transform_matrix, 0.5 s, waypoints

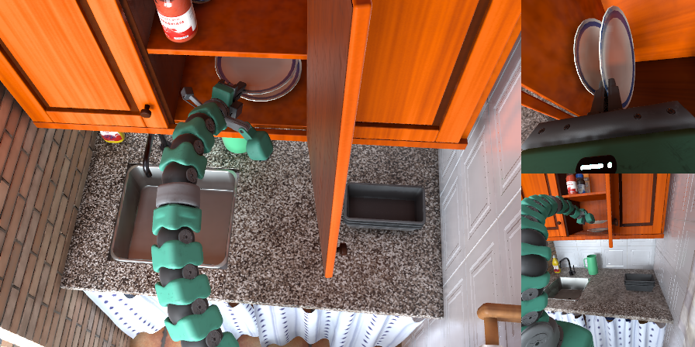R 801 13 582, 84 -31 -45, 42 -18 89, 4. Camera -39 -207 1844, 43 10 -90, 10 -99 -7
matrix: 0.359 0.417 0.835 0.801 0.933 -0.176 -0.313 0.013 0.017 0.892 -0.452 0.582; gripper: 0.004

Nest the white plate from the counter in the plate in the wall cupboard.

matrix: 0.353 0.464 0.812 0.811 0.935 -0.192 -0.297 0.011 0.018 0.865 -0.502 0.526; gripper: 0.000
